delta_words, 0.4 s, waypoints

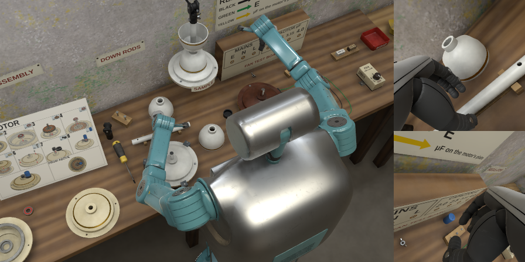R 293 1357 1274, 0 100 0, 56 0 83, 13, tips 17 27 106, 17 67 108, 6 44 74. L -130 1551 988, 0 100 0, 37 0 -93, 40, tips 15 -20 124, 21 -74 125, 4 -75 125. Base. Camera 2452, 1 84 53, 100 -1 0

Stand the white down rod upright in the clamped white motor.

R right 0t500500500i499500500m500500500 L down 24 away 1 tipaway 0t500500500i500500499m500500500 B500500500
